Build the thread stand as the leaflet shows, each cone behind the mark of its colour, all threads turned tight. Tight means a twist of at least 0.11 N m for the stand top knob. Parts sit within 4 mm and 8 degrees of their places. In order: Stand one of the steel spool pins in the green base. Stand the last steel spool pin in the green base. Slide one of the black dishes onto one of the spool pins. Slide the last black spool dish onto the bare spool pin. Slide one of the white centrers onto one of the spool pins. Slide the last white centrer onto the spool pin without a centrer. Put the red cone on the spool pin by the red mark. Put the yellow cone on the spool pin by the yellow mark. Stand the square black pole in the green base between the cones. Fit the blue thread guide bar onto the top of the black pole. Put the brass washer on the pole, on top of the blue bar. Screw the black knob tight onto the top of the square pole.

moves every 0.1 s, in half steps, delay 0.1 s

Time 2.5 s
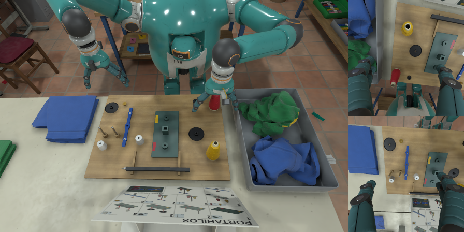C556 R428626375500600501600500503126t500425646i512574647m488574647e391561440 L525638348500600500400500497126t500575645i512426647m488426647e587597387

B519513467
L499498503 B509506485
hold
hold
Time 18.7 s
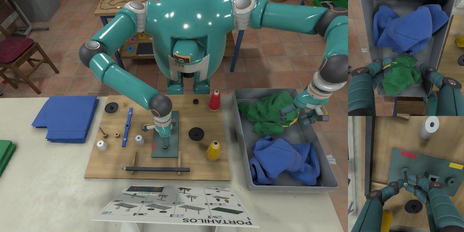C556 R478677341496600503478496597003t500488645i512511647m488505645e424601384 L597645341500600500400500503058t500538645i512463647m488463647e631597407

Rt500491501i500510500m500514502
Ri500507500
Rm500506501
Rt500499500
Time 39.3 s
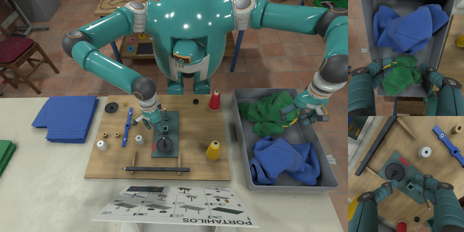C556 R466666349499600499433501574034t500474645i512525647m488525647e410595391 L597646341500600500400500503058t500538645i512463647m488463647e631598407

R416514567502474499500
R416514567501474502500
R415514568501474502500
R414514566503474501500
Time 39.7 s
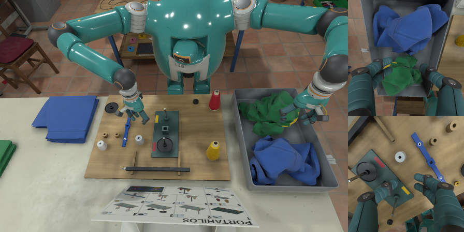C556 R445669366500600499418500558034t500474645i512525647m488525647e388595410 L597646341500600500400500503058t500538645i512463647m488463647e631598407

R416514565503474501500e444488588
R416514565503472501500e451486591
R416514567500472500500e456486600
R415516568501474502500
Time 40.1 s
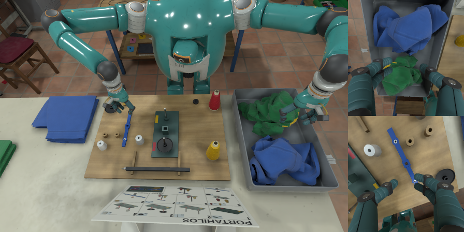C556 R429672379500600499409500542034t500474645i512525647m488525647e379593425 L597645341500600500400500503058t500538645i512463647m488463647e631597407

R414514566503476501500
R416516565503476501500
R418520566501474502500
R432526553500478500500
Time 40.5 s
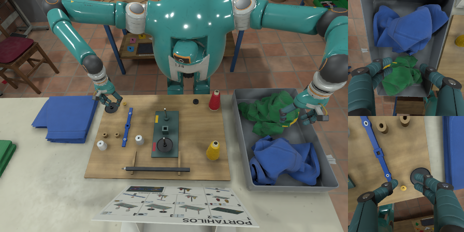C556 R411675394500600500403500525034t500474645i512525647m488525647e373590447 L597645341500600500400500503058t500538645i512463647m488463647e631598407

R456536534502486499500
R479534516
R494518505
hold
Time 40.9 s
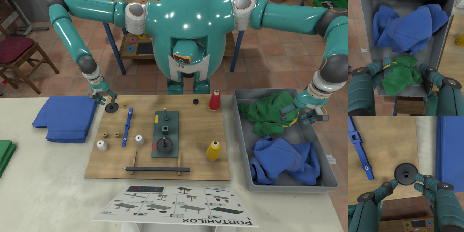C556 R403682400500600501401500516034t500474645i512525647m488525647e372589457 L597646341500600500400500503058t500538645i512463647m488463647e631598407

hold
hold
R504518500
R508534503
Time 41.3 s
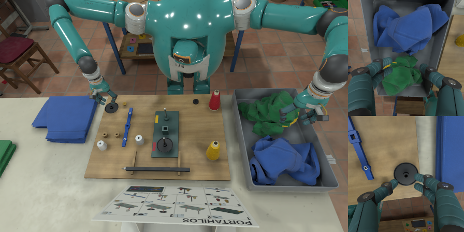C556 R403682400500600500401500516034t500474645i512525647m488525647e372589457 L597645341500600500400500503058t500538645i512463647m488463647e631598407

R506540504
R503536503
R503528501
R500520500
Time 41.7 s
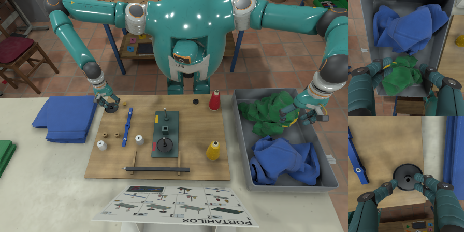C556 R404691401500600501401500516034t500474645i512525647m488525647e372591452 L597645341500600500400500503058t500538645i512463647m488463647e631598407

R500510500
hold
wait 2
Rt500505500i500495500m500495500
hold
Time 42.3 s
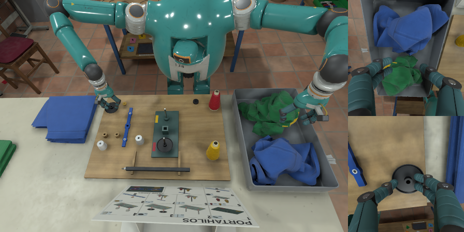C556 R404692401500600501401500517034t500474645i512525647m488525647e371592452 L597645341500600500400500503058t500538645i512463647m488463647e631598407

Rt500505500i500495500m500495500
Rt500505500i500495500m500495500
Rt500505500i500495500m500495500
Rt500505500i500495500m500495500
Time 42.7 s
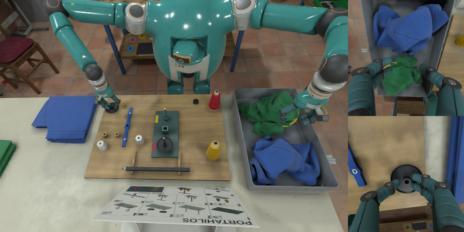C556 R404692401500600501401500517021t500481645i512519647m488519647e371592452 L597646341500600500400500503058t500538645i512463647m488463647e631598407

Rt500505500i500495500m500495500
Rt500505500i500495500m500495500
Rt500499500i500495500m500495500
Rt500502499i500497499m500499499
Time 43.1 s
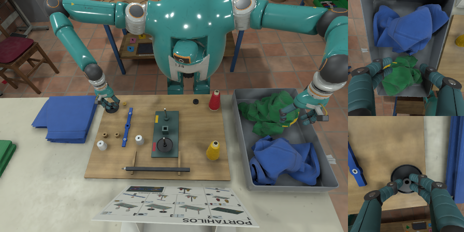C556 R404692401500600501401500517012t500486646i512514647m488514647e371592452 L597645341500600500400500503058t500538645i512463647m488463647e631598407

Rt500507497i500495498m500496498
Rt500514494i500493496m500493496
R504488498i500492496
R512468492500498500500t500512495i500491496m500492497
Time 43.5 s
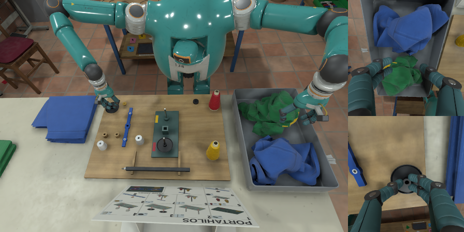C556 R404692401500600501401500517008t500487645i512513646m488512646e371592452 L597646341500600500400500503058t500538645i512463647m488463647e631598407

R535458481498496501500
R566462467500494500500
R586466456500492500500i500490497
R592462451500490500500e515508414
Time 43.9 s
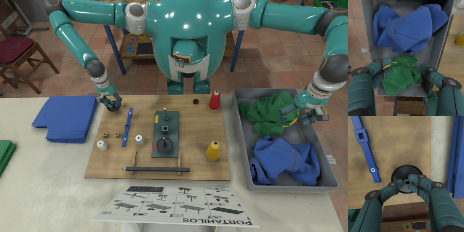C556 R412685397500600500401500514007t500488644i512513646m488512646e372592448 L597645341500600500400500503058t500538645i512463647m488463647e631598407

R578444460500490500500e520494429
R557422471500492500500
R556420483500492500500
R572430484500490500500
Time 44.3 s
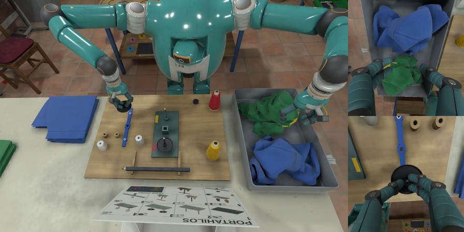C556 R428673389499600500400499507007t500488644i512512647m488512646e376591434 L597646341500600500400500503058t500538645i512463647m488463647e631598407

R591454482500490500500
R604478481500490500500
R609492483502490499500e562500401
R609498483501490497500e574496407
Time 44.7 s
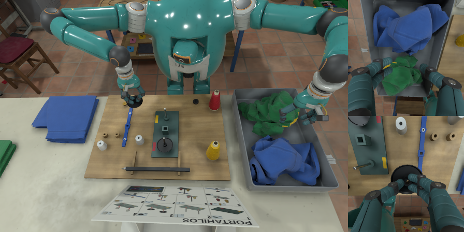C556 R450662384499600500400499498007t500488644i512512647m488512646e387590413 L597646341500600500400500503058t500538645i512463647m488463647e631598407

R607500484499492498500
R607502484499492498500
R590508485500492500500
R561516489
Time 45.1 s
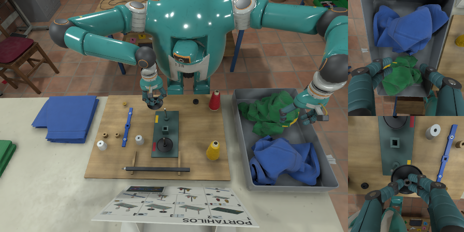C556 R470662381500600500400500493007t500488644i512512647m488512646e400590399 L597645341500600500400500503058t500538645i512463647m488463647e631598407

R532518494499498498500
R513510499
hold
hold
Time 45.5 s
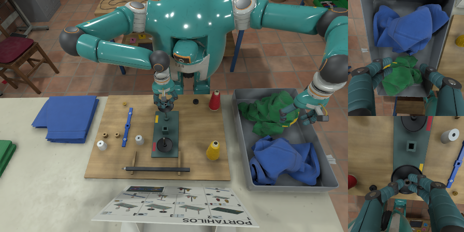C556 R479665379500600500400500490007t500488644i512512647m488512646e408593393 L597646341500600500400500503058t500538645i512463647m488463647e631598407

hold
R495506498498500501500
R489512496496500502500
R492516497496500502500
R496516500
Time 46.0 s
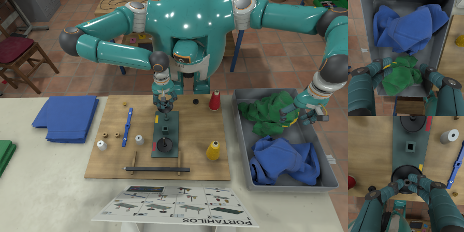C556 R478666379499600499400499490007t500488644i512512647m488512646e408593393 L597645341500600500400500503058t500538645i512463647m488463647e631598407

R498516501
R500514500
R500508500
hold
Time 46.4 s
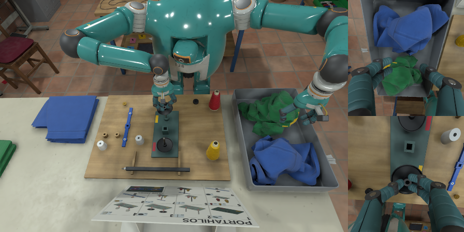C556 R477670379499600498400499490007t500488644i512512647m488512646e408595392 L597646341500600500400500503058t500538645i512463647m488463647e631598407

R500500500
hold
R500504500
R500520500
R500538500t500510496i500490495e507516492
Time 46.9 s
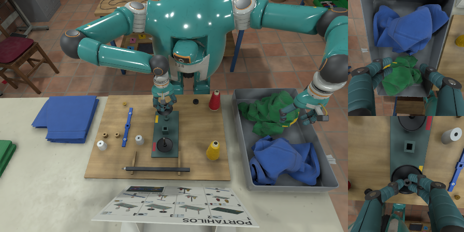C556 R477671378499600498400499490007t500488644i512512647m488512646e408595392 L597645341500600500400500503058t500538645i512463647m488463647e631598407

R502548499e507520492
R502546499
R500540500
R500536500
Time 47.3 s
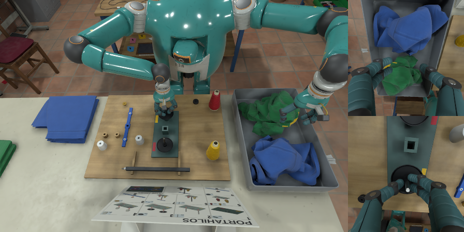C556 R478680378499600498400498490007t500487645i512512646m488511646e409599391 L597645341500600500400500503058t500538645i512463647m488463647e631597407

R500526500
R500518500
hold
R500502500
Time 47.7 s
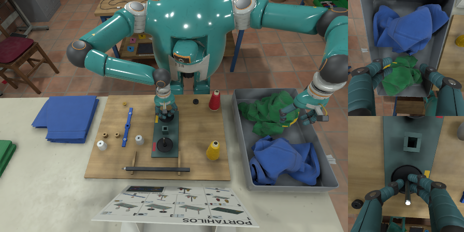C556 R478686378499600498400498490007t500487645i512512646m488511646e409604390 L597646341500600500400500503058t500538645i512463647m488463647e631597407

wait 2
Rt500505498i500495499m500496499
Rt500501500i500499500m500499500
Rt500499500i500501500m500501500
Rt500497500i500502500m500503500
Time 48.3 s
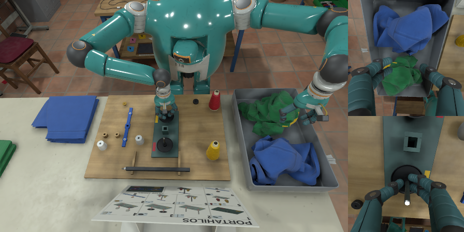C556 R478686378499600498400498490009t500487645i512513646m488512646e409604390 L597645341500600500400500503058t500538645i512463647m488463647e631597407

Rt500497499i500504499m500504499
Rt500492500i500508500m500509500
Rt500484500i500517500m500517500
Rt500482501i500518501m500518501
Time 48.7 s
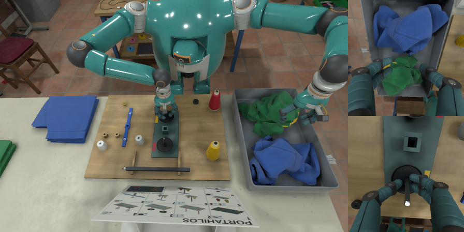C556 R478686378499600498400498490021t500480645i512519646m488518646e409604390 L597645341500600500400500503058t500538645i512463647m488463647e631597407

hold
Rt500493500i500507500m500507500
hold
Rm500502500
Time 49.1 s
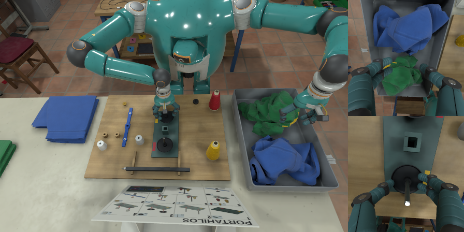C556 R478686378499600498400498490053t500464646i512534647m488534646e409604390 L597645341500600500400500503058t500538645i512463647m488463647e631597407

hold
hold
R500488500
R500466500
R500450500
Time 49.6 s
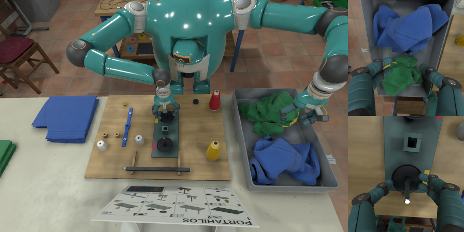C556 R478684378499600498400498490054t500464645i512535647m488535646e409603390 L597646341500600500400500503058t500538645i512463647m488463647e631597407

R500446500
R500448500
R497446499
R490450493
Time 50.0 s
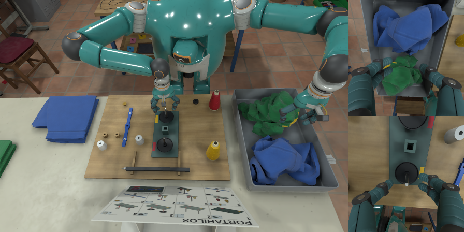C556 R477671378499600498400499490054t500464645i512535647m488535646e408595392 L597646341500600500400500503058t500538645i512463647m488463647e631597407

R481458482
R461470463e477478522
R442486445
R430498433503500501500
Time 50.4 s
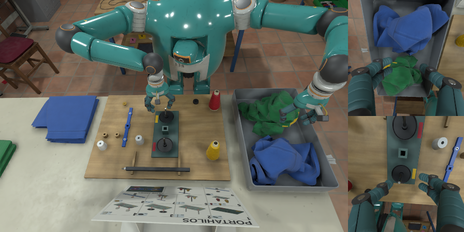C556 R470664371499600498400499490054t500464645i512535647m488535646e402591397 L597646341500600500400500503058t500538645i512463647m488463647e631598407

R426502431
R426504431
R427510432500500500500
R436526442
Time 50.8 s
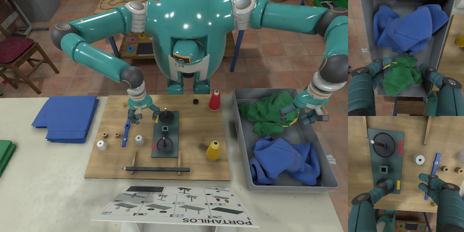C556 R454665357500600500400500490054t500464645i512535647m488535646e397594401 L597645341500600500400500503058t500538645i512463647m488463647e631598407

R450550455500500500500
R469562470
R487560486
R496542495
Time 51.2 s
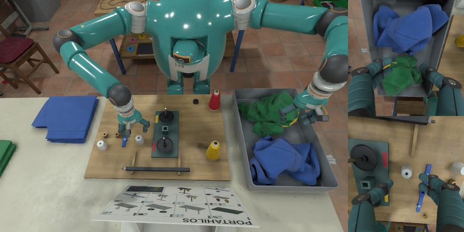C556 R446677350500600500400500490054t500464645i512535647m488535646e396601400 L597646341500600500400500503058t500538645i512463647m488463647e631598407

hold
hold
hold
hold
R503518503
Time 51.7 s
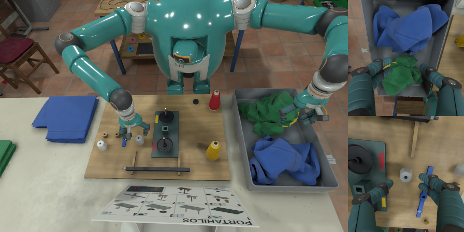C556 R446679350500600500400500490054t500464645i512535647m488535646e396602400 L597645341500600500400500503058t500538645i512463647m488463647e631598407

R504536505
R503542505e504514494
R501536502
R500528500
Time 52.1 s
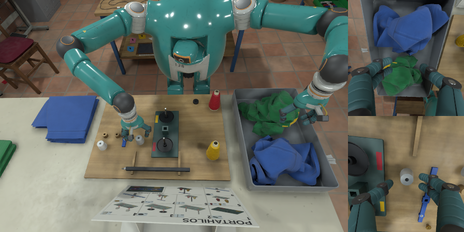C556 R446685350500600500400500490054t500464645i512535647m488535646e397604399 L597646341500600500400500503058t500538645i512463647m488463647e631598407

R500520500
R500510500
hold
hold
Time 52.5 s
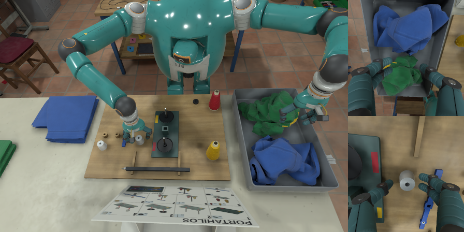C556 R446689350500600500400500490054t500464645i512535647m488535646e397606398 L597645341500600500400500503058t500538645i512463647m488463647e631598407

Rt500504500i500496500m500496500
Rt500505500i500495500m500495500
Rt500505500i500495500
Rt500505500i500495500m500495500
Rt500505500i500495500m500495500
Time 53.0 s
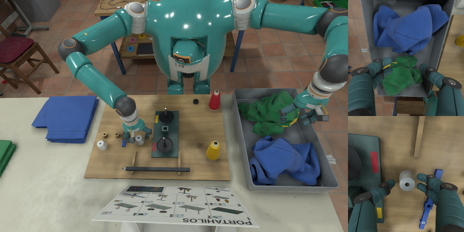C556 R446689350500600500400500490044t500469646i512530647m488530646e397606398 L597645341500600500400500503058t500538645i512463647m488463647e631598407

Rt500505500i500495500m500495500
Rt500505500i500495500m500495500
Rt500505500i500495500m500496500
Rt500505500i500495500m500496500
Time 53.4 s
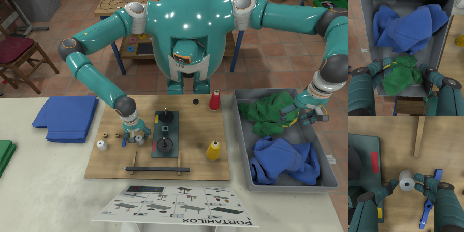C556 R446689350500600500400500490033t500475646i512525647m488525646e397606398 L597646341500600500400500503058t500538645i512463647m488463647e631598407

Rt500505500i500495500m500496500
Rt500505500i500495500m500496500
Rt500499500i500500499m500496500
Rt500503499i500497499m500499500
Rt500509497i500493498m500496499
